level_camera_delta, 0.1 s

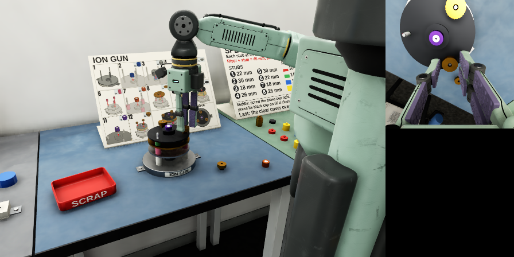R -19 288 698, 0 100 -1, 49 1 87, 30. Base. Camera 418, 0 40 92, 100 -1 0

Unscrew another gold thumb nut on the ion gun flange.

R500500499500499500508 B500500500
